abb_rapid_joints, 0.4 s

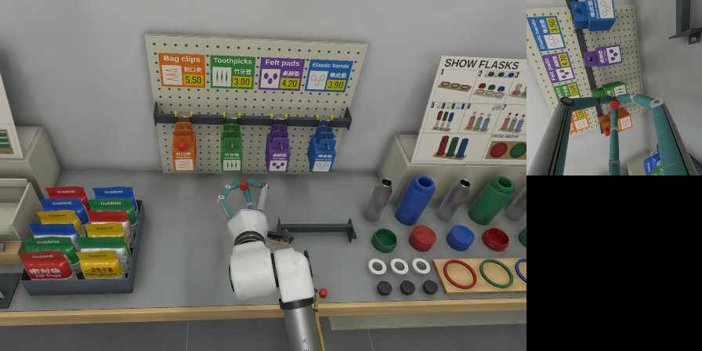R joints -4 39 25 122 -149 51 54, 620 -442 225, 95 -15 -27, -10 67 -73, 12, tips 0 -11 198, 10 6 199, -13 7 199. Torso joints 349. Base. Camera 0 -285 925, 66 -21 -72, -22 -97 9
MoveAbsJ [-4.2,39.0,25.2,122.3,-148.7,50.7,54.0], vmax, fine, tool0;
g_MoveTo 12.1;
Set_thumb [0.0,-11.1,197.8];
Set_index [9.9,5.5,198.7];
Set_middle [-12.8,7.5,199.3];
Set_torso [348.6];
Set_base [0.0,0.0,0.0];

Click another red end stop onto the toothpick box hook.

MoveAbsJ [6.1,26.1,18.9,108.7,-153.5,26.9,40.2], vmax, fine, tool0;
g_MoveTo 22.6;
Set_thumb [0.0,9.7,189.3];
Set_index [-20.3,-9.9,183.1];
Set_middle [18.0,-10.8,183.3];
